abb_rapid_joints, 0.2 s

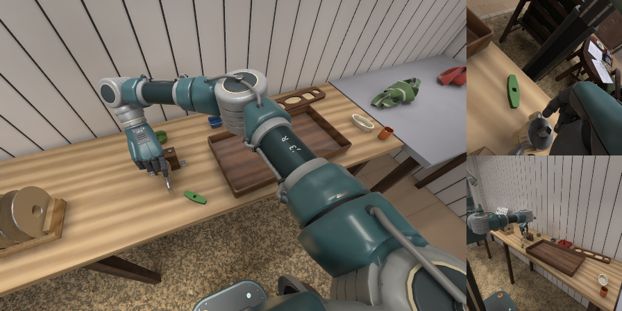R joints 88 2 -99 55 120 -107 -135, 510 56 108, 0 2 -100, -99 -16 0, 35, tips 15 12 124, 15 81 126, 6 44 74, -10 40 66, -22 39 60. Torso joints 688. Base. Head -21 52. Camera 125 -27 582, 57 -22 -79, -36 -93 0
MoveAbsJ [87.9,1.7,-99.3,54.6,120.0,-107.4,-134.9], vmax, fine, tool0;
g_MoveTo 35.1;
Set_thumb [15.0,12.2,124.0];
Set_index [15.0,81.1,125.5];
Set_middle [6.4,43.6,74.0];
Set_ring [-9.8,39.9,65.7];
Set_little [-21.5,38.7,59.7];
Set_torso [688.2];
Set_base [0.0,0.0,0.0];
Set_head [-21.0,52.1];

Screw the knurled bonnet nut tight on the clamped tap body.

MoveAbsJ [88.4,-0.6,-100.2,54.0,116.1,-110.6,-142.9], vmax, fine, tool0;
g_MoveTo 28.0;
Set_thumb [15.0,16.6,124.0];
Set_index [15.0,76.7,125.5];
Set_middle [6.4,43.6,74.1];
Set_ring [-9.9,40.2,65.1];
Set_little [-21.3,38.6,59.8];
Set_base [0.1,0.0,0.0];
